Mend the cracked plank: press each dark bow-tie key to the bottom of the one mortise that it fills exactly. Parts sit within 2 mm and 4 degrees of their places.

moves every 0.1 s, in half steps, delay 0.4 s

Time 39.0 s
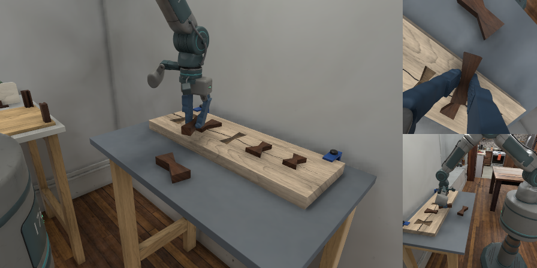C525 R500583446499600500413499549019e455454393

R566520509500520497500
R538522505500512497500
R516514501
hold
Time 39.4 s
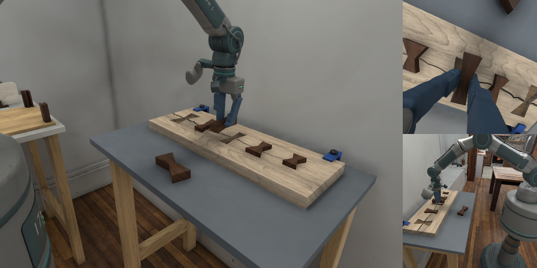C525 R523585450499600500427499569019e466469393

hold
hold
R494504494
R490510490
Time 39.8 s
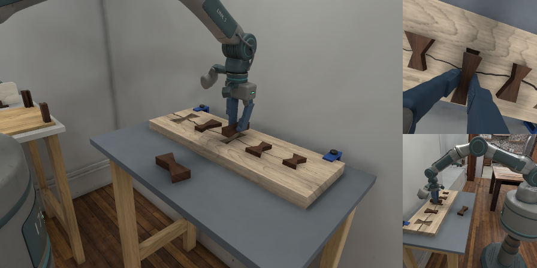C525 R528588451500600500431500573019e469475394

R490512490
R493508493
R496508496501500501500
R497506497
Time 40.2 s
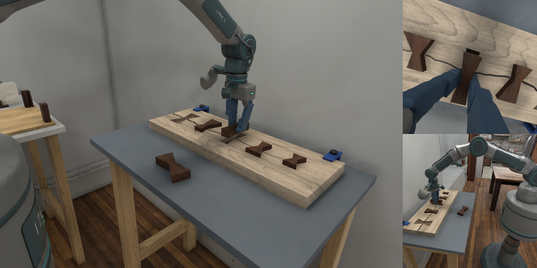C525 R527590450500600500431500572019e469474394

R500506497
R500506497
R500506497
R497504497
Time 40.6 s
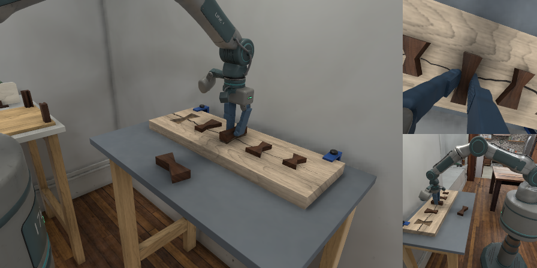C525 R526592450499600500431499572019e469475394

hold
hold
hold
R500498497500500500525
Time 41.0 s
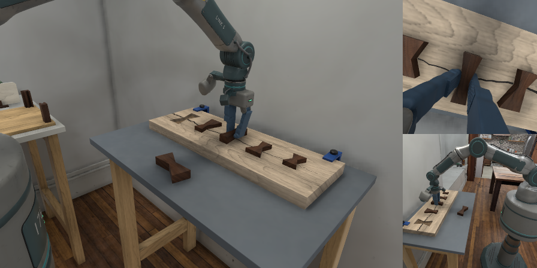C525 R526594450499600500431499572019e469476394

hold
hold
hold
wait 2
R497496497501500499500
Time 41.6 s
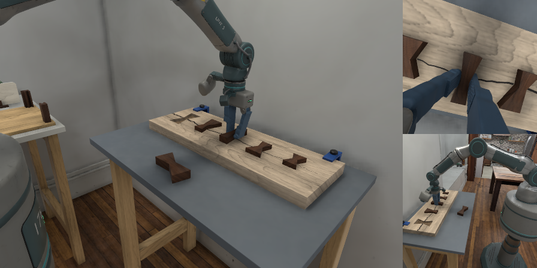C525 R526594450499600500431499573025e469476394

R497482500504500496500
R496468502507500493500
R501458501515500484500
R507462498523500475500
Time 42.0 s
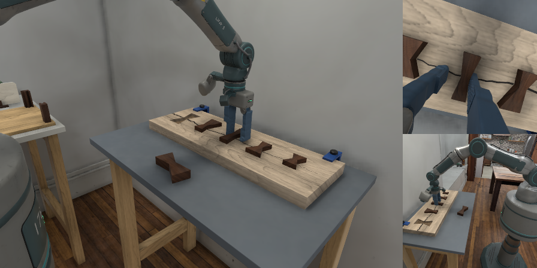C525 R526594450500600500431499573044e469476394

R517472494530500468500
R521486492532500464500
R518496492532500464500
R513502495530500465500
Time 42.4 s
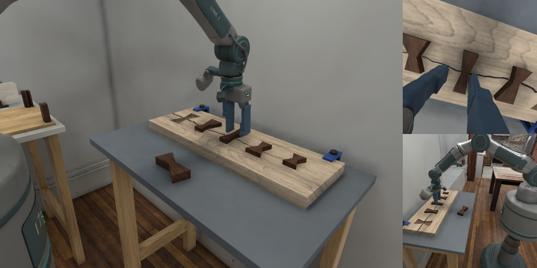C525 R527587450511599511431500572044e466465391

R507506496525500471500
R501510496520500480500
R500512497511500489500
R499512499
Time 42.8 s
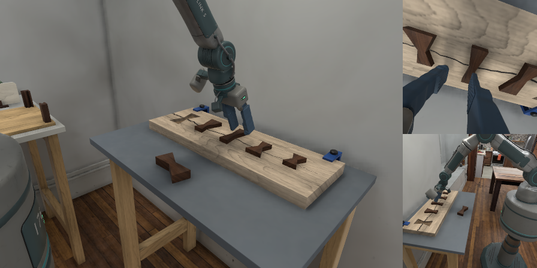C525 R531587449534588532431501573044e464456387

R499510499
hold
R499510499
hold
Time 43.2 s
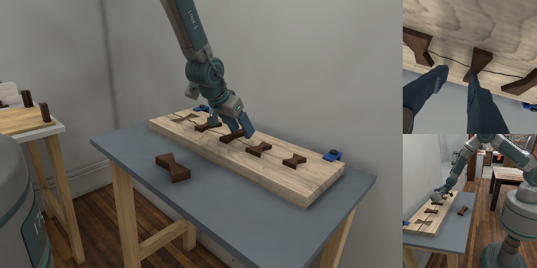C525 R531588449543581540431501572044e464457387

R497508497
R487492490496494496500
R473474479491486492500
R450462459485472487500
R432460445478460482500
R421472436471452483500
